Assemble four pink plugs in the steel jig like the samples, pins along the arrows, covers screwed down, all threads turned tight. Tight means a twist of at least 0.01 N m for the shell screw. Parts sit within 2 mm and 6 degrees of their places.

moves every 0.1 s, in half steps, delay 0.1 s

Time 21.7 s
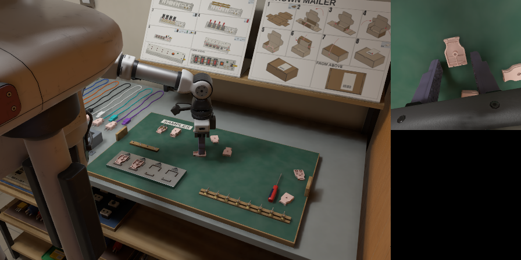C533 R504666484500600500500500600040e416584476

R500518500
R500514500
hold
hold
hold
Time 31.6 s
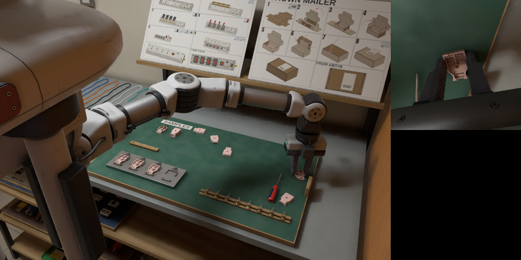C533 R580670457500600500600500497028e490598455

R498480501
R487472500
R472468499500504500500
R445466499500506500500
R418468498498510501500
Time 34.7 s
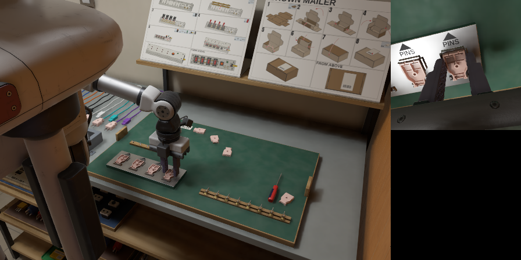C533 R480666455500600500590500456028e393585469

hold
hold
R500500500500500500512
hold
hold
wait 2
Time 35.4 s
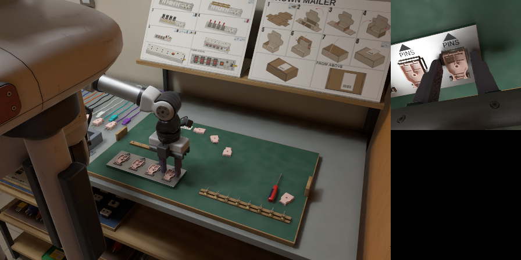C533 R480667455500600500590500456040e393585469

hold
R500494500
R500486500
R504480498500500500472
R512480494
R528484485
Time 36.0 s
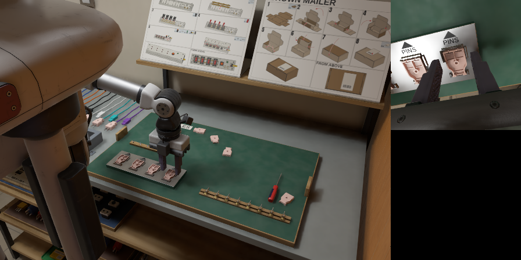C533 R480664455500600500590500456038e393584469

R549488477
R570492466
R588496457
R589502454
R580506459e600516518
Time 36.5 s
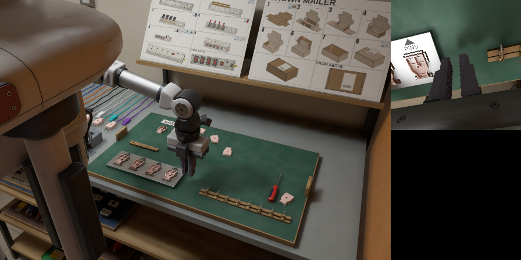C533 R496661447500600500590500456012e409583474

R560508469e575518510
R541510479
R521508489
R509504495
hold
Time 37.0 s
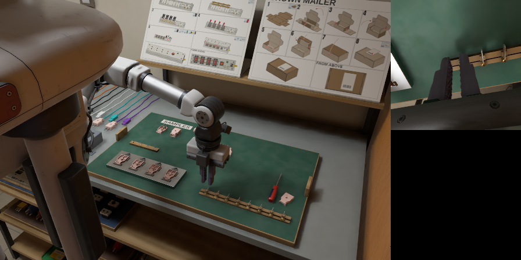C533 R508663441500600500590500456012e427586477

hold
R504510500
R508518498
R506522499
R504520500
R500514500
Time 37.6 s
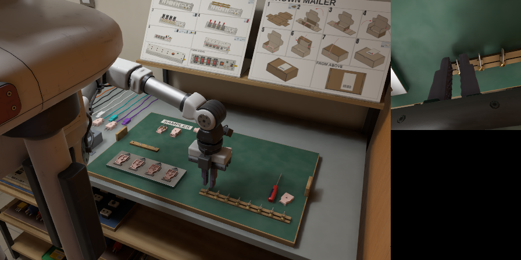C533 R509666440500600500590500456012e428588477

R500510500
hold
hold
hold
R500500500500500500488
hold
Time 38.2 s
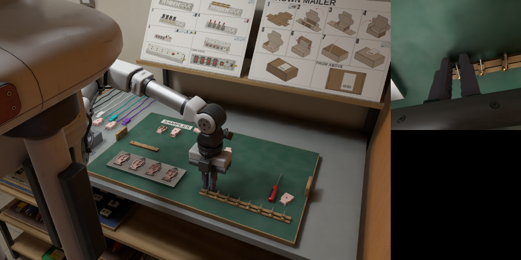C533 R509669440500600500590500456012e429589478

hold
hold
hold
hold
R500494500
R500488500
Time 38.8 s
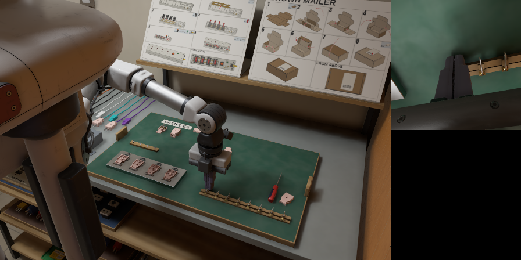C533 R509669440500600500590500456000e429589478

R500482500
R498478501
R490474507
R480476513
R459478526
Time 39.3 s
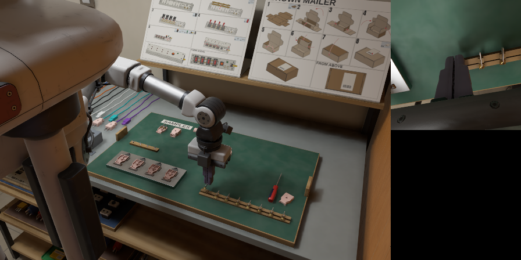C533 R508663441500600500590500456000e427587477

R437480539
R411484555
R394488564
R384492572
R380494576
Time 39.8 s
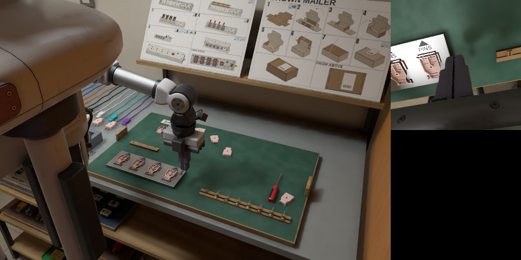C533 R488659454501600500590499456000e404583473

R378500577
R380504576
R381506575
R387506572
R402508562
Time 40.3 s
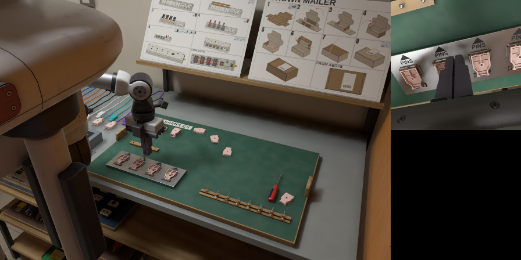C533 R457659473500600500590499456000e373581456

R422508550e451512453
R446510535e468512469
R466510522
R485512510
R496514502
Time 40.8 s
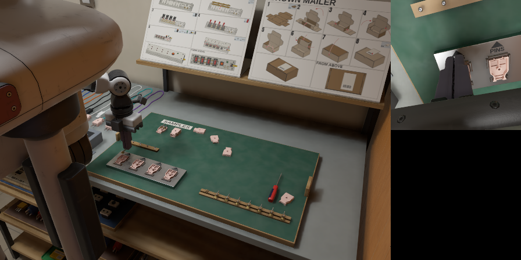C533 R441662482500600500590500456000e361583445

hold
hold
hold
R498504501
R496510500
R496512500
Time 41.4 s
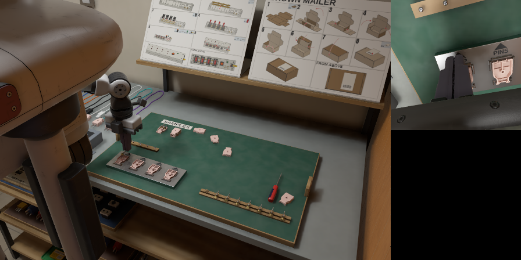C533 R441664482500600500590500456000e361584445

R497510499
R500508500
R500506500
R500504500
hold
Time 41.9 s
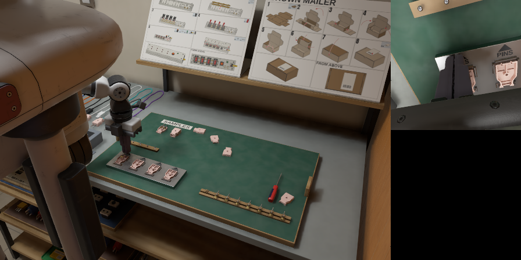C533 R440666482500600500590500456000e361585445

hold
hold
R500500500502498499512
hold
hold
hold
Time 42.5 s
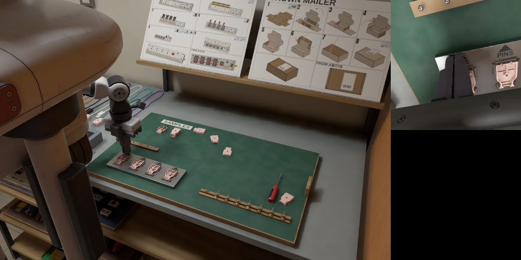C533 R440666482500600500590500457000e361586444

hold
hold
R500496500
R500486500
R504480498
R512480492
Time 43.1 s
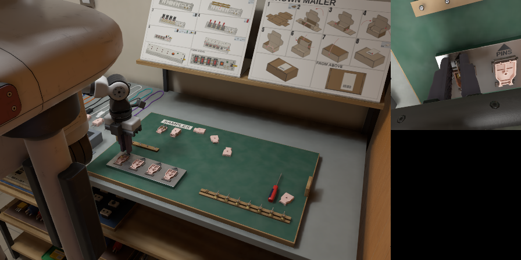C533 R440664482500600501590500457013e361585444

R529484483
R548488471
R570488457
R590490444
R605492437498502501500
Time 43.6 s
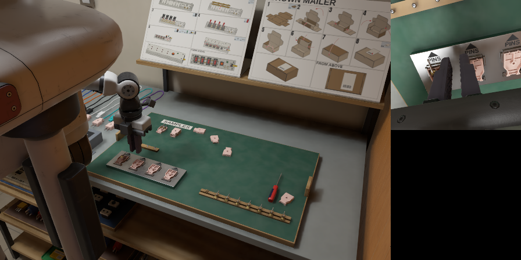C533 R452661475500600501590500457013e365583449

R613494432
R616496428
R618500428
R618504428
R619506429e639518554
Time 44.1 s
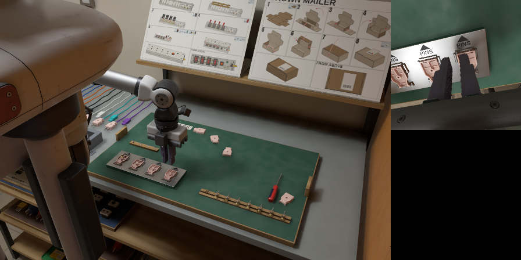C533 R481660458500600500590500456013e390582467

R615506431
R612508433
R599508439
R584510449
R560510464
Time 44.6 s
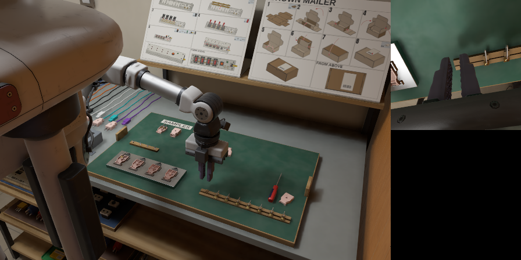C533 R509662441500600500590500456013e425586477

R540510477
R520508487
R509504495
hold
hold
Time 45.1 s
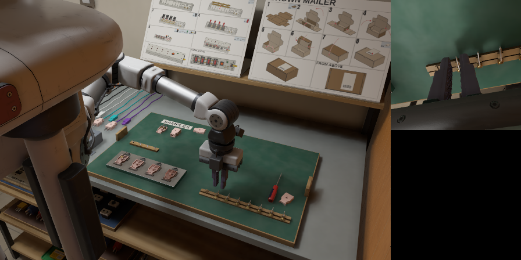C533 R516664437500600500590500456013e437587477

hold
R500508500
R500516500
R500522500
R500520500
R500514500
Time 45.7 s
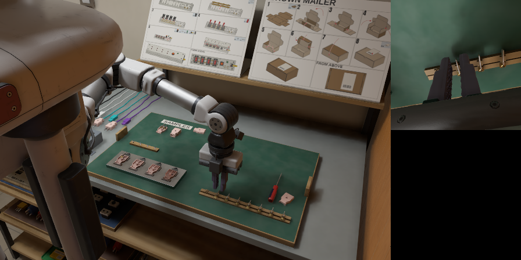C533 R516667437500600500590500456013e437589477

R500508500
R500504500
hold
R500502500500500500488
hold
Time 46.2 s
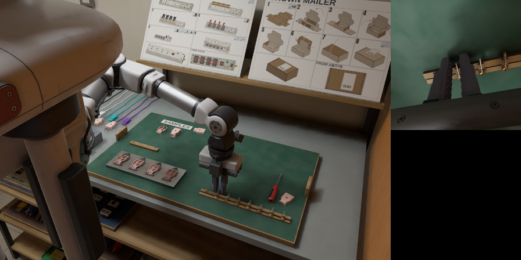C533 R516668437500600500590500456013e438590477

hold
hold
hold
hold
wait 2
R500494500
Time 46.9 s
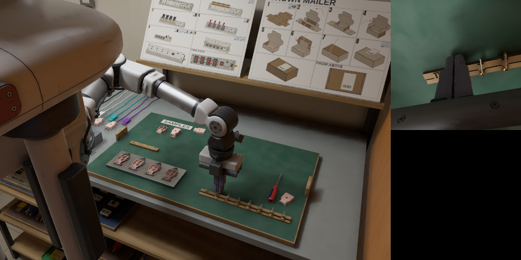C533 R516669437500600500590500456000e438590477

R500488500
R500482500
R498476501
R490474507
R476476515
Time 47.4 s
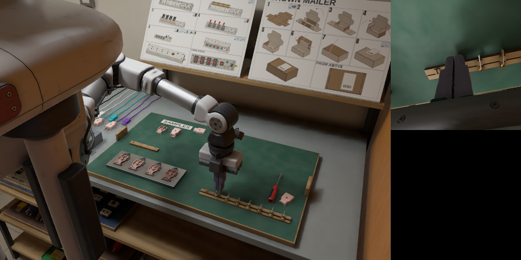C533 R516665437500600500590500456000e437588477

R454478528
R432480542
R404482559
R385486569
R374492574e345494461
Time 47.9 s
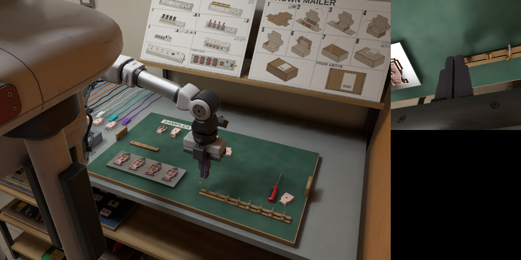C533 R503660445500600500590500456000e419584476

R373496577e344496448
R372500578e356498435
R372504578
R373506577
R380508576
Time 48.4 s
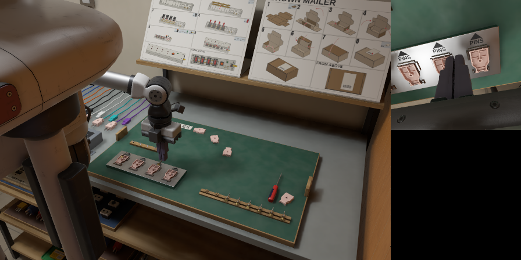C533 R470659464501600500590499456000e381583462

R395508566
R413508554
R441510538
R463510524
R483514511
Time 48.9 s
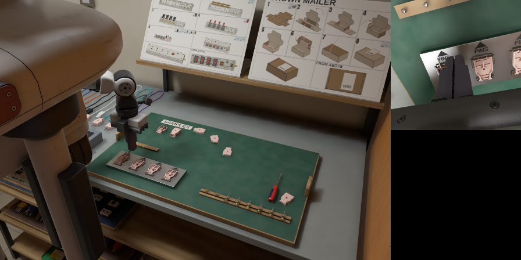C533 R445661480500600500590500456000e363583447

R495514503
R500510500
hold
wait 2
R502504499
R502510499
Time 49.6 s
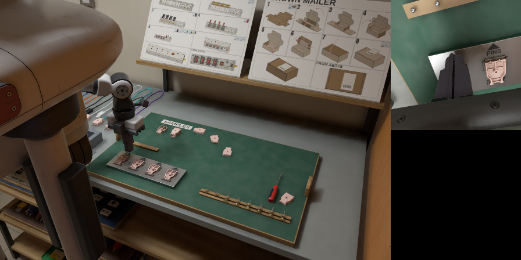C533 R443663481500600500590500456000e362584446

R502512499502498499500
R500510500
R500508500
R500506500
R500504500
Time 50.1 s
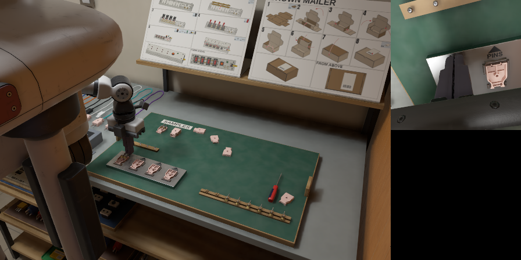C533 R443666481500600501590500457000e362586446

hold
hold
R500502500500500500510
R500502500500500500507
hold
R500500500
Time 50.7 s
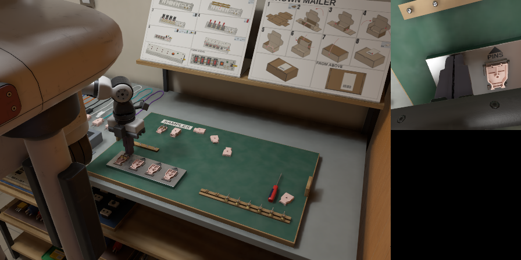C533 R443666481500600500590500457000e362586446

R500494500
R500484500
R505480497500500500507
R514482493
R531486482
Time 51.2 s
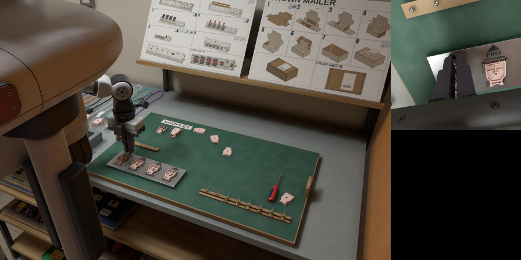C533 R444664481500600501590500457005e362584446

R551486469
R575486454
R596488441
R611492431e587504572
R619496429
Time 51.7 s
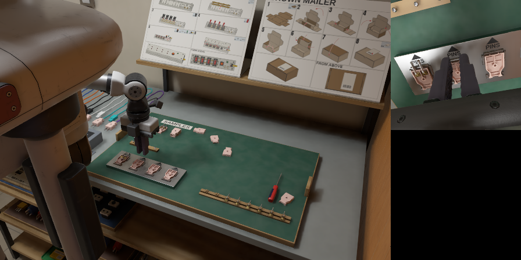C533 R459660472500600501590500457012e372583455

R622498427
R622500427
R621502426498502501500
R622506427
R622508427
